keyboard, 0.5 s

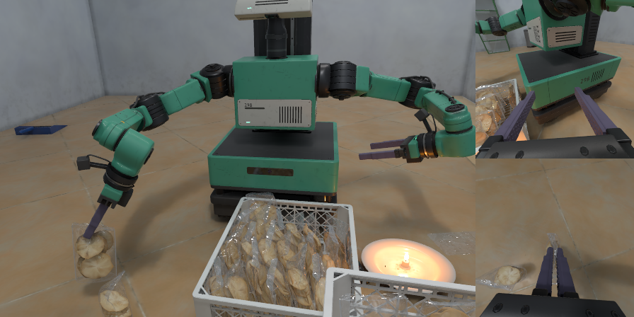R -359 430 703, -56 82 -8, -14 -1 99, 6. L 361 360 960, -75 29 60, 62 -4 78, 80. Camera 622, -2 36 93, 100 5 0

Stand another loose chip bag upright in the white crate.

R> d60 r30 w4 i1 q18
